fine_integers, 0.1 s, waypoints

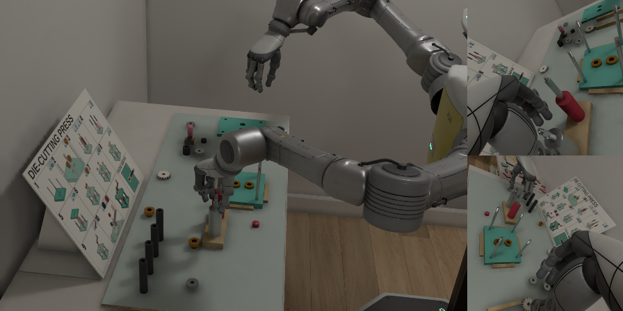R 594 -206 233, 1 0 -100, 64 77 0, 29, tips 15 28 135, 25 73 136, 7 74 135, -11 44 71. L 673 232 121, 0 0 -100, -64 76 0, 42, tips 14 -22 134, 25 -80 135, 7 -80 136, -11 -43 71. Base. Camera 561 1412 958, 6 -86 -51, -99 -10 5
59377,-20597,23349,10601,29513,51,2929,1484,2815,13457,2549,7336,13579,704,7393,13517,-1093,4370,7134,67342,23172,12137,10758,-29481,-16,4165,1390,-2198,13386,2535,-7967,13529,659,-7998,13555,-1100,-4335,7150,0,0,0

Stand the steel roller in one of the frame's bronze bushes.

59437,-20565,23317,10563,29526,-14,2938,1431,2806,13455,2645,7398,13581,699,7331,13512,-1093,4369,7143,67455,23214,10644,10762,-29483,-12,4169,1357,-2192,13372,2565,-7969,13557,639,-7990,13490,-1099,-4313,7069,-67,-52,-6
